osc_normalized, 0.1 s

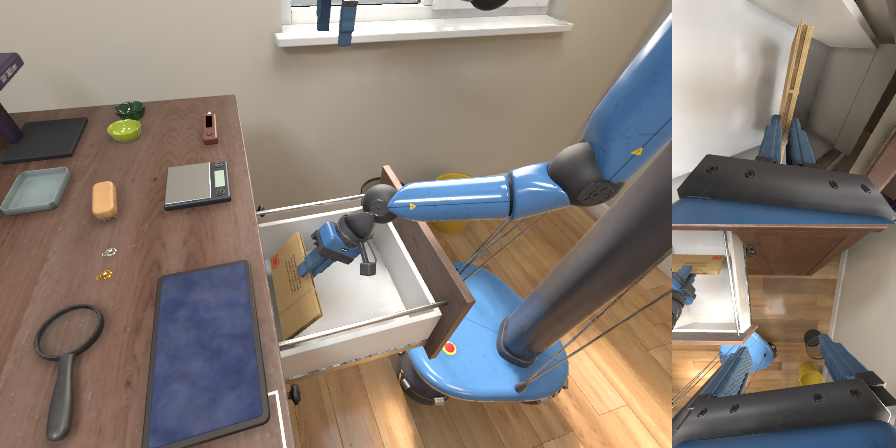R 635 54 1140, 4 5 -100, 83 -56 0, 94. L 482 416 786, 47 48 -74, 53 52 67, 13. Camera 253 755 1374, 30 -61 -73, -87 -48 4

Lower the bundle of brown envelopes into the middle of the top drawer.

[0.000, 0.000, 0.000, 0.000, 0.000, 0.000, -1.00, 0.015, 0.016, -0.103, 0.012, -0.014, -0.001, 1.00]
